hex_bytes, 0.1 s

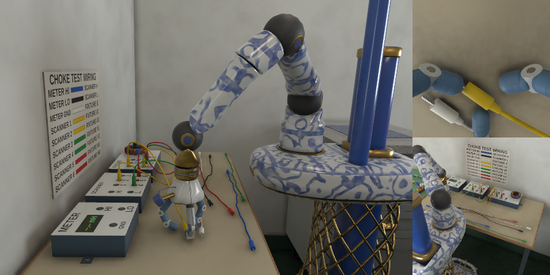R -44 408 736, -1 100 2, -33 -2 94, 38, tips 0 -27 130, 23 13 132, -24 13 132. Base. Camera 1210, 1 21 98, 100 -3 0

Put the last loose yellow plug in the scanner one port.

800800800800800800BA2800800800800800800800800800800800800
